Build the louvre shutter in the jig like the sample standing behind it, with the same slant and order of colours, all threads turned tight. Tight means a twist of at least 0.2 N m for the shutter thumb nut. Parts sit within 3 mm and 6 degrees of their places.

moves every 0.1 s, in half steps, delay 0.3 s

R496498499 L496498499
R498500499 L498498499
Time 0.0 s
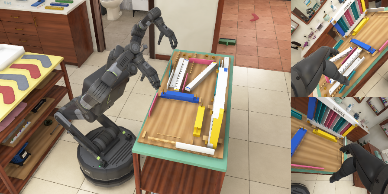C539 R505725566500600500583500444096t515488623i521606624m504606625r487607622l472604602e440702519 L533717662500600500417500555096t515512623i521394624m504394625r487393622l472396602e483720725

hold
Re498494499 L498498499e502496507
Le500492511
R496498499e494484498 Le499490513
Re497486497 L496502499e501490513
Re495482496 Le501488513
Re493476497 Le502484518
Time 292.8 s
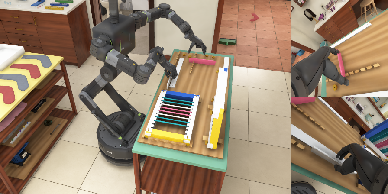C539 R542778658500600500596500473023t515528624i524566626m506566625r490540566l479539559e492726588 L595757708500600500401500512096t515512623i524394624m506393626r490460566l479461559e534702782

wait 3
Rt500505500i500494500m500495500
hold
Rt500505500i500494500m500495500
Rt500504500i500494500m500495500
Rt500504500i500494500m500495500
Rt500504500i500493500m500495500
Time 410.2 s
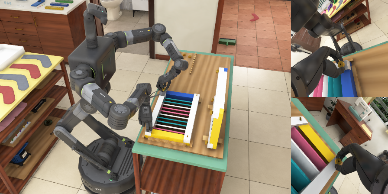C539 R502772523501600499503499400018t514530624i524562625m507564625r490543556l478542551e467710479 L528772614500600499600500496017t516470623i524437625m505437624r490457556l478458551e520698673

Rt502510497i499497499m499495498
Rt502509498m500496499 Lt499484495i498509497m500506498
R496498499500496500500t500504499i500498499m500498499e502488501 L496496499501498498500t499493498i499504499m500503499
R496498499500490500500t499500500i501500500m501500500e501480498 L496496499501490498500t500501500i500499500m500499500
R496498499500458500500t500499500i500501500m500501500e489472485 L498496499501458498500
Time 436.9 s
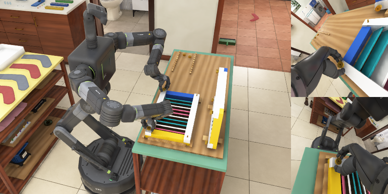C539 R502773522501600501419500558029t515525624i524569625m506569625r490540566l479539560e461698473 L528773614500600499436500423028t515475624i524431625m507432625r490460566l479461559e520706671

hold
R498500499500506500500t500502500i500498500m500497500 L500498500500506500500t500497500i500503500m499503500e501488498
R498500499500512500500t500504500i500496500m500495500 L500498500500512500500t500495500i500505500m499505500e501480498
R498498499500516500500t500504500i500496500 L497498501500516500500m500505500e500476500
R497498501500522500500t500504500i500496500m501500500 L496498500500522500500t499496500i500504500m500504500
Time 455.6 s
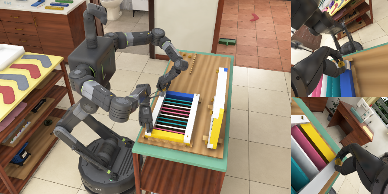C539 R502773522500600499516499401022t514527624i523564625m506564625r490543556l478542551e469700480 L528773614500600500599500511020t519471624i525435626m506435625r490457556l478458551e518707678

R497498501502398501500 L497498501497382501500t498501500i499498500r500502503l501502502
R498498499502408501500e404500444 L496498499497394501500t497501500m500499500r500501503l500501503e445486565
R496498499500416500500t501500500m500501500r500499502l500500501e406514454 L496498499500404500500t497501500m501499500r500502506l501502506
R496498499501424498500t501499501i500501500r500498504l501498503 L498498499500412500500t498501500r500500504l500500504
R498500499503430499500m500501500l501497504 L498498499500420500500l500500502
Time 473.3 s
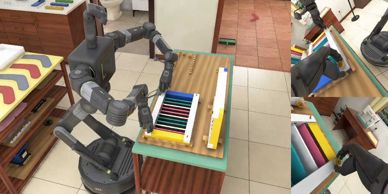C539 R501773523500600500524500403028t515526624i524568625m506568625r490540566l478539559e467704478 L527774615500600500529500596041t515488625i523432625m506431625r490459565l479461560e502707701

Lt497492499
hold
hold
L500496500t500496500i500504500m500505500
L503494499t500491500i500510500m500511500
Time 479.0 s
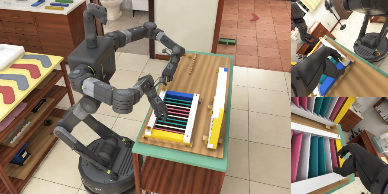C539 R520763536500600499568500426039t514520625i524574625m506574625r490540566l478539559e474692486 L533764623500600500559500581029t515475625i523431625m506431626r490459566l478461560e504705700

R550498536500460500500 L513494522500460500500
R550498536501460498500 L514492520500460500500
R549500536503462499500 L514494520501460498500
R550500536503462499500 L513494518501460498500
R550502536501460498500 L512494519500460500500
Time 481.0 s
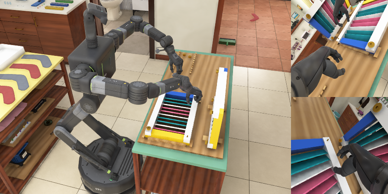C539 R571767573500600500590500544039t514520625i524574625m506574625r490540566l478539559e490702513 L549760645500600499431501572029t515475625i523431625m506431626r490459566l478461560e480700719

L514494520500458500500
L514494520500458500500
L512494519500460500500
L512492519500460500500
L512492519500460500500
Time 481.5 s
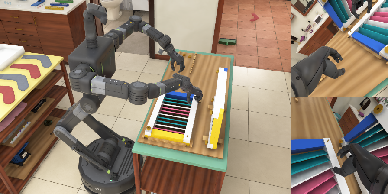C539 R571767573500600500589500545039t514520625i524574625m506574625r490540566l478539559e490703513 L552759650500600500410500544029t515475625i523431625m506431626r490459566l478461560e479700719

L514494520502460501500e515496493
L513494518502462501500e515494493
L513492518500464500500e516494491
L508494514500472500500
L505496510500480500500
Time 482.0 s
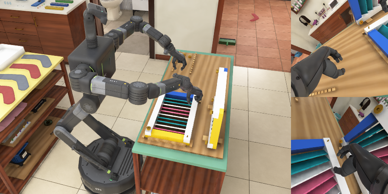C539 R571767573500600500589500545039t514520625i524574625m506574625r490540566l478539559e490703513 L556758655500600500401500510029t515475625i523431625m506431626r490459566l478461560e481700718

hold
hold
hold
hold
hold
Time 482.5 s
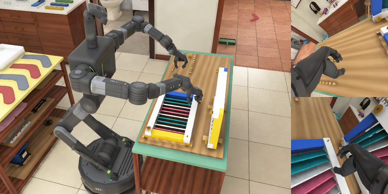C539 R571767573500600500589500545039t514520625i524574625m506574625r490540566l478539559e490703513 L559757659500600499401500489029t515475625i523431625m506431626r490459566l478461560e483700717

L497496497
hold
L497496497
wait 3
B500503503
B502511512
B504523525
B505536538
L501504509500500500500 B506545547
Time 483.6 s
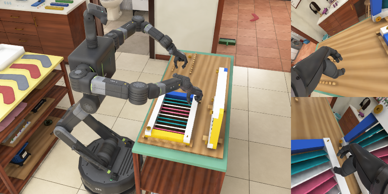C539 R571767573500600500589500545039t514520625i524574625m506574625r490540566l478539559e490703513 L558757659500600500401500489029t515475625i523431625m506431626r490459566l478461560e483700717

B507550553
B507552556
B506551554
B505547550
B505539542
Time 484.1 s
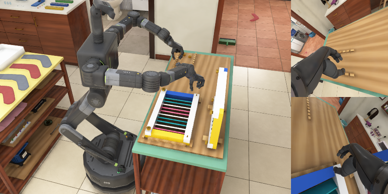C539 R580767613500600500582500558039t514520625i524574625m506574625r490540566l478539559e508703542 L555758696500600500403500475029t515475625i523431625m506431626r490459566l478461560e472700743

B504529532
B503517518
B502507509
B505509512
B511520525
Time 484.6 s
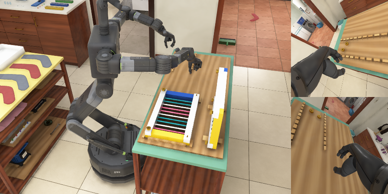C539 R582767662500600500571500571039t514520625i524574625m506574625r490540566l478539559e524702578 L544758739500600500409500459029t515475625i523431625m506431626r490459566l478461560e455700771

B517533540
B521544552
B524550559
L499500504 B525552562
B523548558
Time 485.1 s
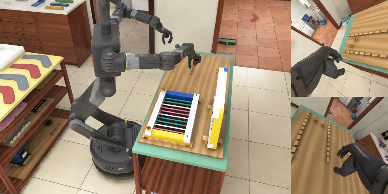C539 R583766680500600501565499576039t514520625i524574625m506574625r490540566l478539559e532703595 L539756754500600501412501452029t515475625i523431625m506431626r490459566l478461560e448700781

B520542551
B516533540
B510521526
B504509511
hold
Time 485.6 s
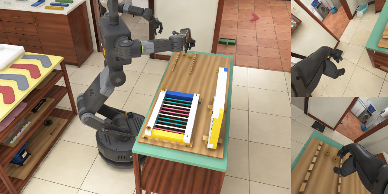C539 R580767740500600500547500588039t514520625i524574625m506574625r490540566l478539559e548702643 L521758803500600500425500434029t515475625i523431625m506431626r490459566l478461560e426700808

hold
hold
hold
hold
hold
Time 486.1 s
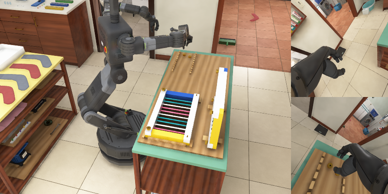C539 R578766751500600500543499590039t514520625i524574625m506574625r490540566l478539559e550702654 L515757811500600500428500431029t515475625i523431625m506431626r490459566l478461560e421700813

hold
hold
hold
hold
R499514497
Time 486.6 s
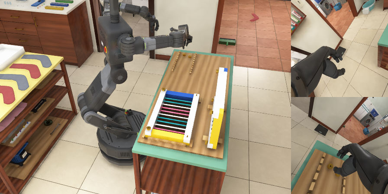C539 R577767752500600500543500590039t514520625i524574625m506574625r490540566l478539559e549703655 L515757812500600500428500431029t515475625i523431625m506431626r490459566l478461560e420700813

R498532493
R500552489
R500560489
R499560491
R498550495500500500500
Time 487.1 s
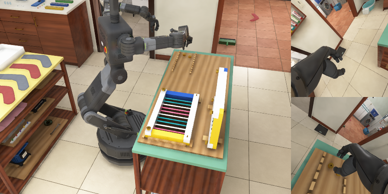C539 R577770752500600500543500590039t514520625i524574625m506574625r490540566l478539559e549704655 L515757812500600500428500431029t515475625i523431625m506431626r490459566l478461560e420700813

R500536496
R499528497
R499514497
hold
R499498497
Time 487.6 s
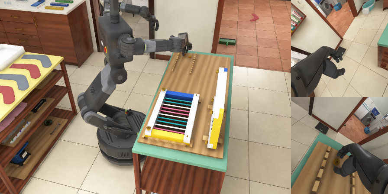C539 R578783750500600500543500590039t514520625i524574625m506574625r490540566l478539559e548712655 L515757812500600500428500431029t515475625i523431625m506431626r490459566l478461560e420700813

hold
hold
Rt501499500
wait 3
Rt500503500i500497500m500498500 Lt500502500i500498500m500498500
Rt500509500i500492500m500492500 Lt500506500i500495500m500494500
Rt500503500i500497500m500497500
Rt500510498i499496499m500496499r500500499l501500499
Rt502521494i499490498m500491497r500500497l501501498
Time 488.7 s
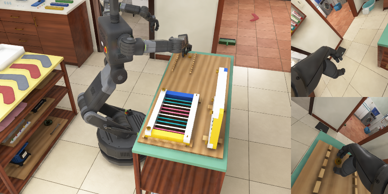C539 R578785750500600500543500590039t515520625i524574625m506574625r490540566l478539559e548714655 L515757812500600500428500431029t515475625i523431625m506431626r490459566l478461560e420700813

Rt503532488i498484495m500485494l501500497
Rt503527489i498485496m500486495r500500497
Rt502526489i498484495m499486495r500500497l500500498
R499494497l501500498e500490504 L502496494
R499478497i498485495r500500497l501501498 L513496482500498500500
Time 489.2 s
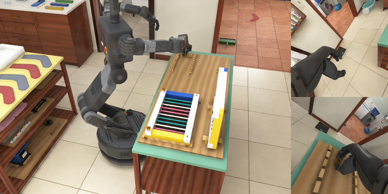C539 R578785750500600500543500590018t516533623i523566625m506566624r490540564l479539557e548714655 L515757812500600500428500431040t515481625i523426626m506425626r490459566l478461560e420700813

R498460499t502524491i498487496m500489496l500501498 L532496467500496500500
R501448498t502521492i498488496m501490496r500501497l500500498 L553496445500492500500
R499442497t501520493i499489497m501491497l500500498 L569496430500490500500
R500438496t501518494m500492497r500501498l500501498 L580496419500488500500
R499440491t500517494i499490497r500501498 L582498418500488500500e624498483
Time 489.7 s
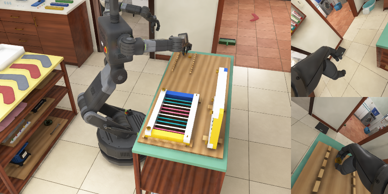C539 R577782750500600500543500590017t516533623i523565625m505565624r490540560l479540554e548711655 L518757809500600500429500430040t515481625i523426626m506425626r490459566l478461560e424700813

R502444467500494500500t500515494i498491497m500493497 L584500414502488501500e625498475
R504452439500488500500t500514495i498492498r499501499l500501499 L583500416503488499500e626500462
R509466409500484500500r499501499 L584502414501488498500e618506455
R509480392500482500500t501517494 L584504414500488500500e615506445
R512490385499480502500i499491497 L583508416500488500500e610510437
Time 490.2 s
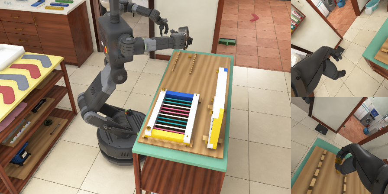C539 R578768748500600500542500591018t516532623i524565625m506565624r490542557l478541551e551704651 L538757791500600500436500423040t515481625i523426626m506425626r490459566l478461560e453700810

R511490387499478502500 L582510418500488500500e604510428
R509492386500478500500t501517494i499490497m500492497r500501500 L582512418501490498500
R509492386500478500500t501518494e490504402 L580514419501490498500
R510492384499478502500e484504406 L581516417501488498500
R510490388499478502500e479506413 L580516419500488500500
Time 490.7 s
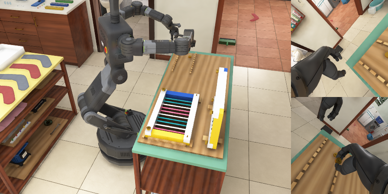C539 R581763723500600500527500596018t515532623i523565625m506565624r490542556l478542551e554701626 L559759770500600500444500417040t515481625i523426626m506425626r490459566l478461560e481702796

R508492388500480500500e476510416 L576518424501490498500
R510490388500480500500 L571518431501490498500
R510490388498478499500 L554514448501492498500
R510490388498478499500 L537506465499494497500
R510490388497478501500 L516502485
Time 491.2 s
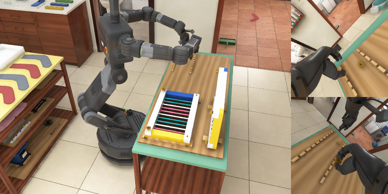C539 R583762695500600500509500600018t515532623i524565625m506565624r490543556l478542551e550702602 L579764750499600500452500412040t515481625i523426626m506425626r490459566l478461560e502705772

R510490390499480502500e469496446
R509490392500480500500
R510490388500478500500
R508490390498478499500
R510490390498480499500
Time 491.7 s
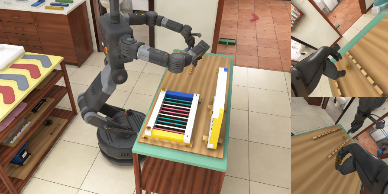C539 R586760667500600500491500600018t515532623i524565625m506565624r490543556l478542551e542704585 L588766741500600500456500410040t515481625i523426626m506425626r490459566l478461560e508708758

R508490394498480499500
R509490403499482502500
R504492427499486502500
R504494450498490499500e494492493
R500496477498494499500
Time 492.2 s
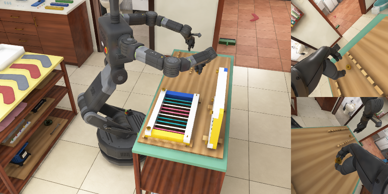C539 R589758639501600500474500596018t515532623i524565625m506565624r490543556l478542551e535704575 L588766741501600500456500410040t515481625i523426626m506425626r490459566l478461560e508708758

hold
hold
hold
Rt502517494
hold
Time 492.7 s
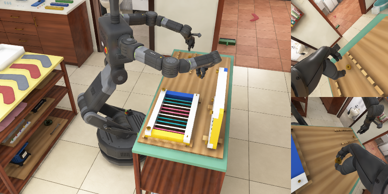C539 R590757627500600500466500594018t515532623i524565625m506565624r490543556l478542551e533703573 L588766741500600500456500410040t515481625i523426626m506425626r490459566l478461560e508708758

hold
R497496503 L497498503
L496498505
R497496503
hold
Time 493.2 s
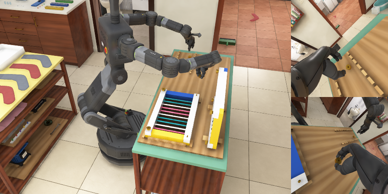C539 R590757627500600500466500594018t516532623i524565625m506565624r490543556l478542551e533703573 L588766741501600500456500410040t515481625i523426626m506425626r490459566l478461560e508708758

hold
L498514499
L499532502
L499554502e503524482
L499562502502500501500
L497560501
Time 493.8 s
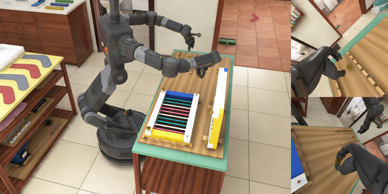C539 R590757628500600500466500594018t516532623i524565625m506565624r490543556l478542551e533703573 L588767742501600500456500410040t515481625i523426626m506425626r490459566l478461560e508708759

L497548501500500500500
L499536502
L497528501
L497516501
hold
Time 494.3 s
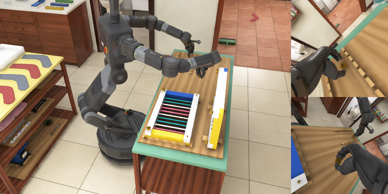C539 R590757628500600500466500594018t516532623i524565625m506565624r490543556l478542551e533703573 L588781742500600500456500410040t515481625i523426626m506425626r490459566l478461560e508715755

hold
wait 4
Lt500493500i500506500m500506500
Lt500488500i500511500m500512500
Lt500490498i500504499m500504498r500500499l501500499
Lt500499500i500502500m500502500r500501500l501500500
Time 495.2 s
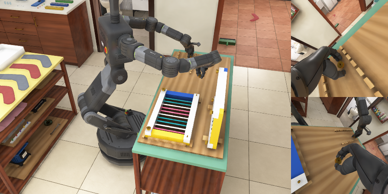C539 R590757628500600500466500594018t516532623i524565625m506565624r490543556l478542551e533703573 L588785742500600500456500410040t515481625i523426626m506425626r490459566l478461560e507718754

Lt500501500i500501500m500501500
Lt501489498i499507499m500508499r500500499l500500499
Lt502476492i499513496m500513495r500500497l500500497
Rt500517494 Lt503470488i498515495m499515494
R493498512 L496486500t502475490i498512496m499513494r500500497l501500497
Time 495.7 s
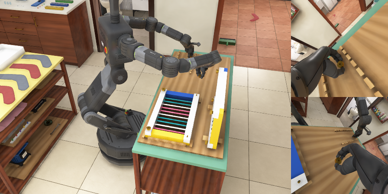C539 R590757628500600500466500594018t516532623i524565625m506565624r490543556l478542551e533703573 L588785742500600500456500410024t515473624i524433625m506433625r490460566l479461560e508718754

R485498529 L496468500t501478492i498511497r500500497l501499497
R473500554 L497450501t501481493i499510497m500512495
R463502576 L497442501t500483494i499509497m501511496r500500497l500500498
R456504593 L497438503t500485495i499508498m501509497l500500498
R452504599 L495438502t500487496i499506498m501508497r500499497l500500498
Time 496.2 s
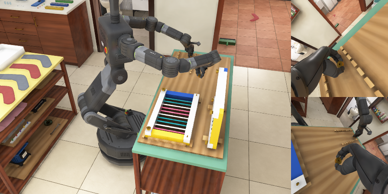C539 R589757630500600500466500594018t515532623i524565625m506565624r490543556l478542551e533703573 L588783742500600500456500410017t516468623i523437625m505435625r490460562l479461556e507717755

R451504601 L477438509500492500500t500488496m500508497l500499498
R450504603e523502530 L448442519500482500500t500489497i499505498
R452504599e527496536 L420450532500472500500t500490497i499505499m499507497r500499499l500499499
R454502594 L402460540500466500500t500489497l500499499
R461502579 L392470542499462502500t500488497r499499499e466482568
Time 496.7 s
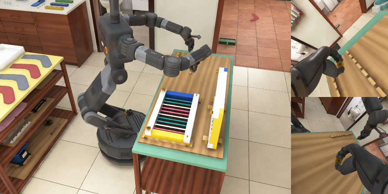C539 R579759652500600499466501594018t515532623i524565625m506565624r490543556l478542551e536704577 L587769742500600500458500409018t516469624i524437625m507435625r490460558l479460552e507710759

R472500558 L390478542499460502500e463464565
R481500533 L388486541499460502500e462448560
R491500514 L386494542499458502500t500489497i499504499r500498499e459444557
L387502543499460502500t500490497i500502499e460442549
L395506541499462502500t500491497e461440541
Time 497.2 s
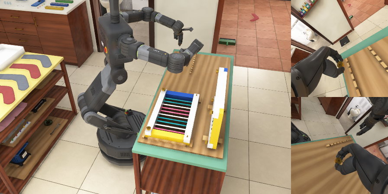C539 R570760673500600499466501594018t515532623i524565625m506565624r490543556l478542551e542704585 L564760751501600500485500401017t515469624i524438625m506435625r490458556l478459551e499704776

L409506536499468502500e464448533
L432504526499474502500e476460519
L458504516499484502500t500489497m500508497e486474510
Rt502517495 L480502507e495486502
Lt500487496i499503499m500509497
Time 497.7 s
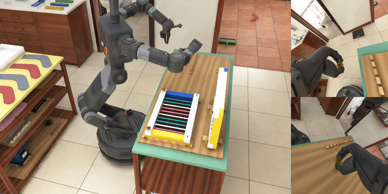C539 R569761675500600500466500594018t515532623i524565625m506565624r490543556l478542551e543705586 L539760761501600500516500401017t516469624i524439624m506435625r490457556l478459551e489690788

hold
R497496501 Lt500488497
B500499499
Rt501515494m500493497 B496493491
B489481477
